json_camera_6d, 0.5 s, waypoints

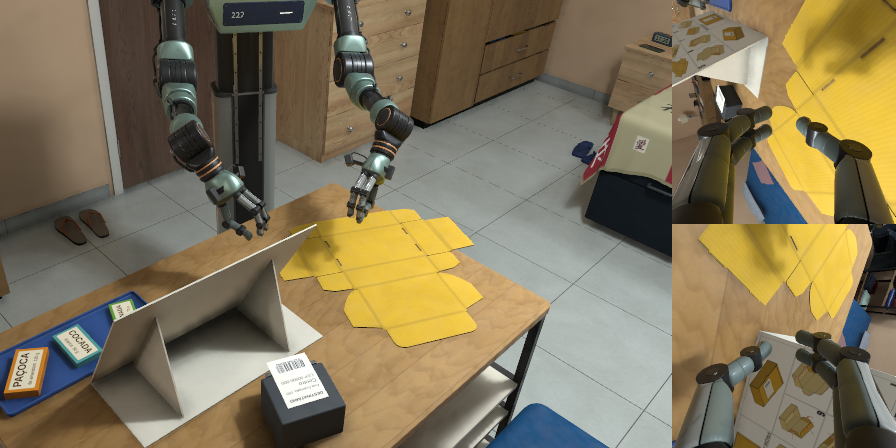R -181 13 1421, 54 80 26, 76 -34 -55, 26, tips 0 -22 146, 12 21 147, -12 21 147. L 52 -23 1506, -37 92 -14, 27 25 93, 26, tips 0 22 146, 12 -21 147, -12 -21 147. Base. Camera 955, 7 -83 -56
{"right": {"position": [-0.181, 0.013, 1.421], "rotation": [0.354, -0.498, 0.792, 0.760, -0.340, -0.554], "gripper": 0.026, "thumb": [0.000, -0.022, 0.146], "index": [0.012, 0.021, 0.147], "middle": [-0.012, 0.021, 0.147]}, "left": {"position": [0.052, -0.023, 1.506], "rotation": [-0.889, -0.305, 0.342, 0.270, 0.255, 0.929], "gripper": 0.026, "thumb": [0.000, 0.022, 0.146], "index": [0.012, -0.021, 0.147], "middle": [-0.012, -0.021, 0.147]}, "base": [0.000, 0.000, 0.000]}

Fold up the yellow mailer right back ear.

{"right": {"position": [-0.181, 0.013, 1.421], "rotation": [0.355, -0.497, 0.792, 0.760, -0.339, -0.554], "gripper": 0.026, "thumb": [0.000, -0.022, 0.146], "index": [0.012, 0.021, 0.147], "middle": [-0.012, 0.021, 0.147]}, "left": {"position": [0.052, -0.023, 1.506], "rotation": [-0.888, -0.307, 0.342, 0.268, 0.257, 0.929], "gripper": 0.026, "thumb": [0.000, 0.022, 0.146], "index": [0.012, -0.021, 0.147], "middle": [-0.012, -0.021, 0.147]}, "base": [0.054, 0.105, 0.004]}
